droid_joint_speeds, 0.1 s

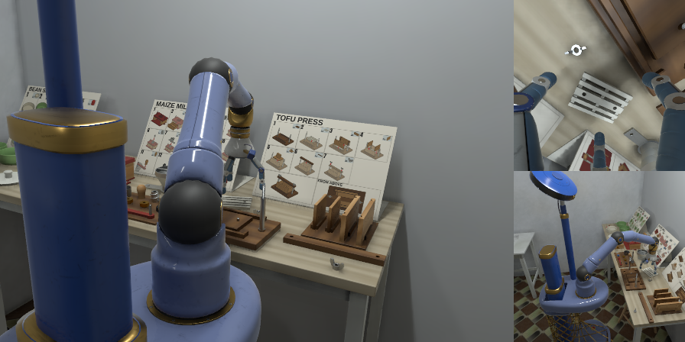R joints -33 48 -13 65 10 69 -96, 579 258 930, -2 -1 -100, -45 89 0, 129, tips 0 -73 147, 63 36 146, -63 36 146. Torso joints 511. Base. Camera -472 -459 1363, 81 50 -29, 54 -84 4

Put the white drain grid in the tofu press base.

[0.02, 0.32, 0.06, -0.30, -0.01, -0.03, 0.01, 0.09, 0.000, 0.000, 0.000, 0.000, 0.000, 0.000, 0.000, 0.000, 0.000, 0.001, 0.000, 0.000, 0.00]
